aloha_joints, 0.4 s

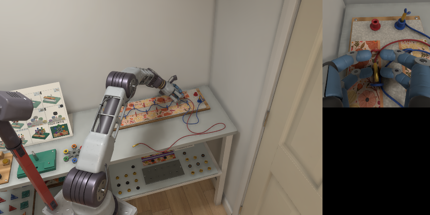R joints -14 61 64 121 -45 9, 1116 54 38, 49 -50 -71, -70 -71 1, 13, tips 18 -15 131, 18 14 131, -18 14 130, -18 -15 131. Torso joints 376. Camera -12 -548 1082, 62 41 -66, 51 -86 -5
[-0.253, 1.073, 1.122, 2.116, -0.793, 0.154, 0.10, 0.018, -0.015, 0.131, 0.018, 0.014, 0.131, -0.018, 0.014, 0.130, -0.018, -0.015, 0.131, 0.376]

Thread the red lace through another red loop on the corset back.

[-0.238, 1.085, 1.081, 2.138, -0.798, 0.111, 0.12, 0.018, -0.015, 0.131, 0.018, 0.015, 0.131, -0.018, 0.015, 0.130, -0.018, -0.016, 0.131, 0.376]
